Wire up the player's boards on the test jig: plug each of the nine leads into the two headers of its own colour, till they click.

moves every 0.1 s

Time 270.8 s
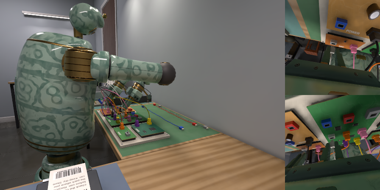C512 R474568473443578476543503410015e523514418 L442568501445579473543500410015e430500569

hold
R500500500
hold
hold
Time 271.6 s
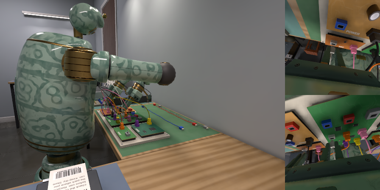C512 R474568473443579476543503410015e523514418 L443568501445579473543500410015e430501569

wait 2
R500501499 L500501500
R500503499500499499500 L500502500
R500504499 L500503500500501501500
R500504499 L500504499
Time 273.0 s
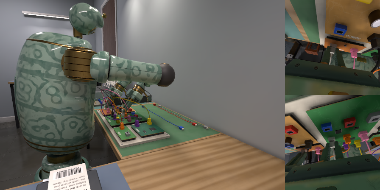C512 R474570473443578475543503410015e523515418 L443572501443578473543500410015e431503568

R499513499 L500507500
R499509500 L500505500
hold
hold
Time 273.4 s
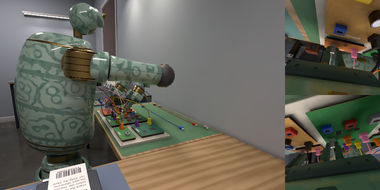C512 R474572473443578475544503410015e523516418 L443572501443578474543501409015e432503568

hold
hold
hold
R500506499501500499510 L500505500500500498510
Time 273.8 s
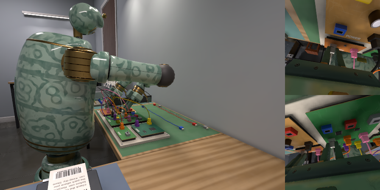C512 R474572473443578475544503410015e523516418 L443572501443578474542501409015e432503568

hold
R499501500
R501495501 L501496500
R503490502500500499500 L504491501
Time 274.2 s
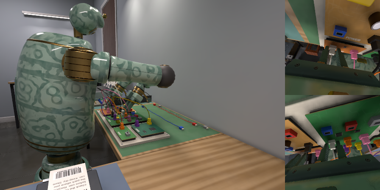C512 R474572473444579475544503410025e523516418 L443573501444579474542500409025e431503568

R509482503 L509482503
R515472503 L514472505501499500500
R522466501501503498500 L520467507501498499500
R527466498502506495500 L525466507502495497500
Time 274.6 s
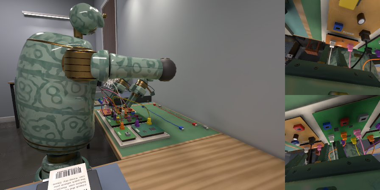C512 R481562475445580477542503409025e524508417 L449562504445579474544500410025e431497568

R531472496503511491500 L529472507504490493500
R532480494503516487500 L532479507507485489500
R533487493503519485500 L533486508509482487500
R534491492503521483500 L533491508510480486500
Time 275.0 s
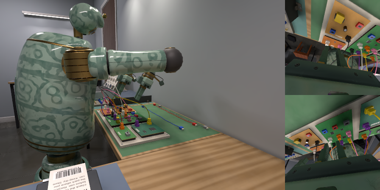C512 R493553473454588489526502403025e528500406 L460553507459587472558501419025e428491568

R535495490502521482500 L533494509511480486500e496488499
R535497489500521481500 L532496510513480487500e502488496
R535499488498521482500e501491481 L532498510514479488500
R535501487497521482500e500492486 L533499511515479489500
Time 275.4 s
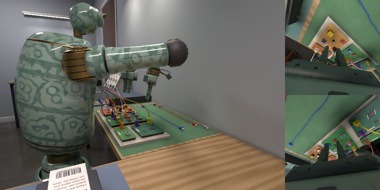C512 R510551468481598503491501400025e529494395 L476551512487598483582501443025e428487567

R535503486496521482500e499490490 L532501512515479491500
R534505485495521482500e498487496 L531503513516479492500
R532507484493522483500e498489501 L529506514517479493500
R531509484492522484500 L529508515518479494500
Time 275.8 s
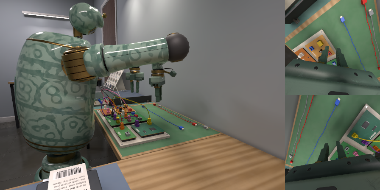C512 R523553463504600499464501407025e529490392 L488552517499600501595501468025e436483562

R530511483490521484500 L527511515519479495500
R528513482489520485500 L525514515519478497500
R526515483488520486500 L522517515519478499500
R523518483488521487500 L518520515519479500500
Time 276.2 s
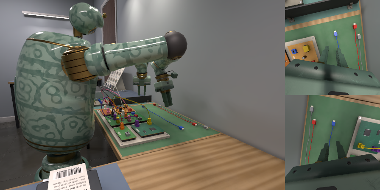C512 R537559455525594478434500425025e528488398 L501558524498595532600501504025e450481552

R519520483487520488500 L513522514519479501500
R515522484486519490500 L508524513518479503500
R511523486487518491500 L504524511516482504500
R508522488489515493500 L501523510513486503500
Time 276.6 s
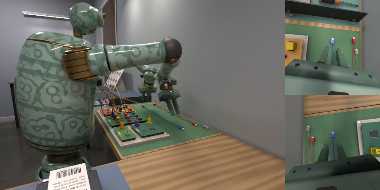C512 R544568449529583452415500448025e526493409 L505568530481583552594501533025e464488539

R505517491492510495500 L499518507509490502500
R502512495495506497500 L498512504505494502500
R500506498498503499500 L498506501502497501500
R500502499 L499502500501499500500
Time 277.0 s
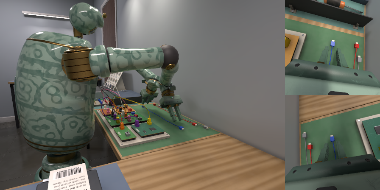C512 R546574446527577442410500457025e525497414 L505574532473577557590500543025e468493534

hold
hold
R502504492493500497500 L496505507507499504500
R505509486486500494500 L493510514513497507500
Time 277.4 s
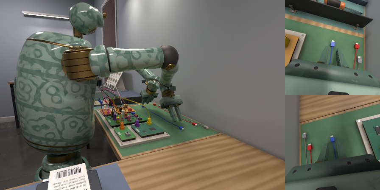C512 R546574446527577442409500457025e524498415 L504574533472576558590500544025e469494532

R506512486486500493500 L493513514514498506500
R504512488489500495500 L494511512511500504500e506518491
R502510491494500497500 L495510508506500503500
R501508495 L497508504
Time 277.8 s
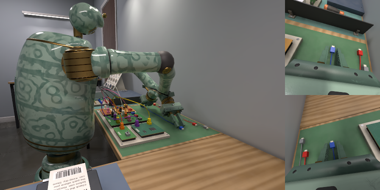C512 R549580440533562429409500458025e522503422 L501580539464562570589500546025e472501528

R501504498 L499504501
hold
hold
R500502499500500500475 L499501500500500500475
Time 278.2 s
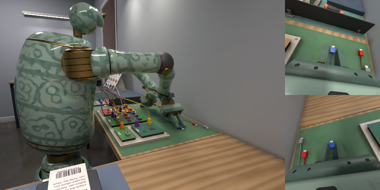C512 R549581440533561428409500458025e522503422 L501581539464562570589500546025e472501527

hold
hold
hold
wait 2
R501495501503497501500 L502495499497503499500
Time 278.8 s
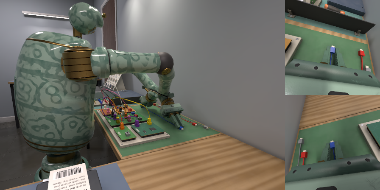C512 R548581439533561428409500458015e522503422 L501581539464561570589500546015e472502527

R501487503506494503500 L502487498494507498500
R498474506509490506500 L502474496489512496500
R494464508512486508500 L501464494484516495500
R492459511514483509500 L500459492481519495500
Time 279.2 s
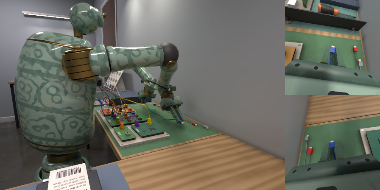C512 R548571442538572442417499445015e525493412 L502571537479573565595501530015e465490537

R490459513515482511500 L498459490479521496500
R487459515515481513500 L495459489478522498500
R482459517514480515500 L492459487478522500500
R477460520513479517500 L487460485478522502500
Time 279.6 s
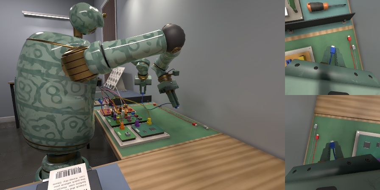C512 R542554448535589470436499423015e526481396 L501554533500591541600501498015e448478553

R472463523513478518500 L483463484478522503500
R467467525511478519500 L478467483479521505500
R462472527509478520500 L474472482480521507500
R458479528508479522500 L470479481481520509500
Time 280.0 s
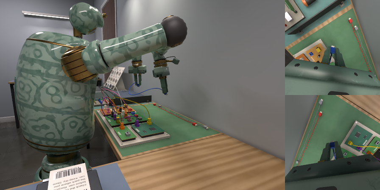C512 R531540457518598492460499408015e526478390 L493541526505599515595500470015e432476562

R455486529507479523500 L467485480482519510500
R453495529505478523500 L464494480483519511500
R452502529503478523500 L463502481484519512500
R453511527500478522500 L463511483484519513500
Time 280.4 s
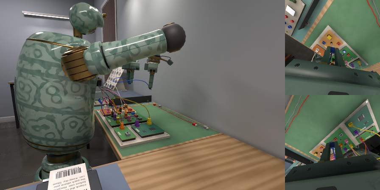C512 R509536470483599500496500400015e526483398 L478536517490599487581500441015e424479566

R456519523499479522500 L465518485485519515500
R462527519498479522500 L468527487486520517500
R468533515496480521500 L472534488487521518500
R475541510495482518500 L478541492489520516500
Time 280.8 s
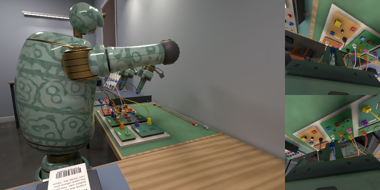C512 R493546478455588486528499404015e525495414 L464547511462589473559501419015e427487568

R483546506496485515500 L484545496491516514500
R490545502497490510500 L490544498494511509500
R495539500498495505500 L495538498497506505500
R498525500500498501500 L498525499
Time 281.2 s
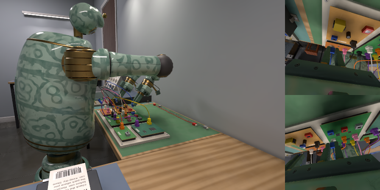C512 R487565480444579473543500410015e521507424 L459565509445579473544500410015e436497566

R500512500 L499513500
R500504500 Le502498499
hold
hold
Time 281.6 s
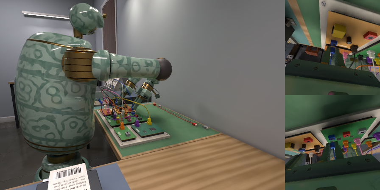C512 R487568480445579473543500410015e521510424 L459568509445579473544500410015e437498565

hold
hold
hold
R500500499
hold
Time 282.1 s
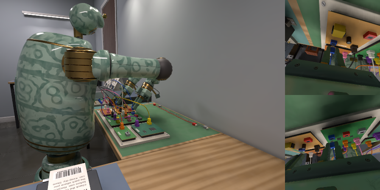C512 R487568480445579473543500410015e521509424 L459568509445579473544500410015e437498565

L500500500
R500501499 L500502500500501500500
R501504499 L500504500
R501504499 L500504500500501500500
